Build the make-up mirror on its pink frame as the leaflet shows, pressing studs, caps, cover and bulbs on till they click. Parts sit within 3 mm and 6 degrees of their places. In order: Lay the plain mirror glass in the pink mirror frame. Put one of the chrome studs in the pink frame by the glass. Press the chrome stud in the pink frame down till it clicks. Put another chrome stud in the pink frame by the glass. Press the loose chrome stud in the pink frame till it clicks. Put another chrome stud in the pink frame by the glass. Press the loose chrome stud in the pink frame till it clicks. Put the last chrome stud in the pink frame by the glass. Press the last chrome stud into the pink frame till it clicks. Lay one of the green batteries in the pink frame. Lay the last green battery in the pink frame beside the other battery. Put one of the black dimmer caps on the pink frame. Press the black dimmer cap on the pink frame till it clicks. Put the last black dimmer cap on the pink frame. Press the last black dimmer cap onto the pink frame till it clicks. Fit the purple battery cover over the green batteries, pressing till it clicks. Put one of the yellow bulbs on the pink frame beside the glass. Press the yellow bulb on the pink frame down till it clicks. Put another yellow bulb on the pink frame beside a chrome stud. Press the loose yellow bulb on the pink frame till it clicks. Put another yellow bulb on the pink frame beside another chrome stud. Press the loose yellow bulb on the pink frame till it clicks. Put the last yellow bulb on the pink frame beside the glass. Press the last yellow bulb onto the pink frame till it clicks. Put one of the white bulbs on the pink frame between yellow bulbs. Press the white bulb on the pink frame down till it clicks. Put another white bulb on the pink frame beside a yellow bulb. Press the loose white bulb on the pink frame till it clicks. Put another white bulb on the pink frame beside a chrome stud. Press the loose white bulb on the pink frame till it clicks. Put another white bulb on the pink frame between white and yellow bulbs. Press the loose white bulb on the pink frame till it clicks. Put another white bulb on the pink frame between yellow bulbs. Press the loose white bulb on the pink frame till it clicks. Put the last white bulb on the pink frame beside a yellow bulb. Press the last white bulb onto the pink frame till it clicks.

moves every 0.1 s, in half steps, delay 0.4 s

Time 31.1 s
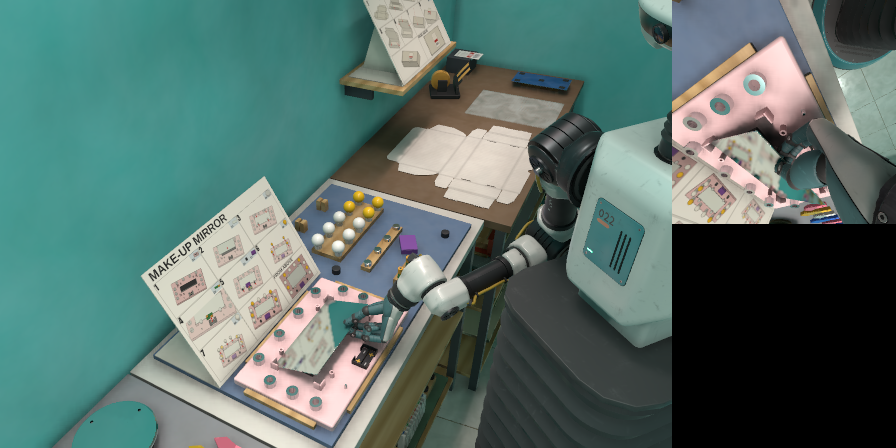C537 R502737474405529511527595483000t515543624i523553625m506553625r490543556l478542551e614691491

R490496500502494466500t499496500i500504500m499504500
R486496500502496464500t499489499i500510499m500510499r500499502l500499501
R486498498504496464500t500486500i500514500m499513500r501497503l501497503
R489500496504496466500t500490500i500511500m499509500r500498506l501498505
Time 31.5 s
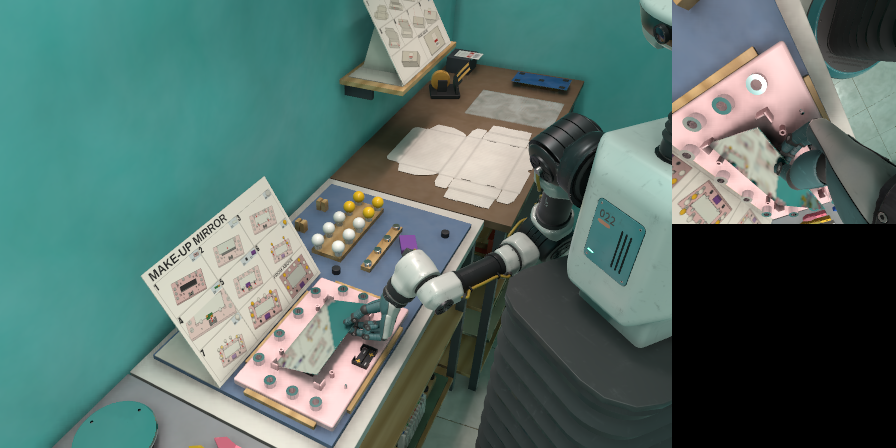C537 R502737474409540510539591484000t516541624i524554625m508554625r490543556l478542551e610691493

R489502496502494466500i500505501r500499504
R491504496502496464500m500499500r500500503
R492506497504496466500t500501500r500500502l500501503
R497504495502498478500r500500502
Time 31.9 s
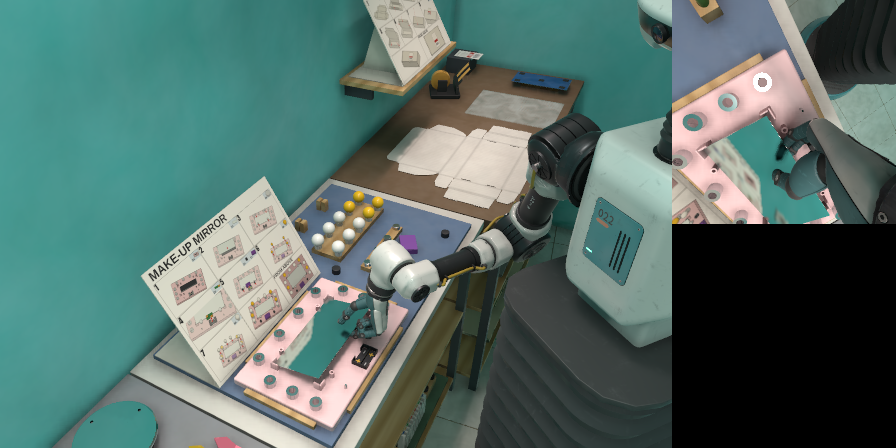C537 R500738474421561508560579488021t515530624i524566625m507565625r490541558l478540553e597692495

R503500496i499499500r500500502l500500503
R509498497r500500502
R513498498r500500502
R513498496r500500502
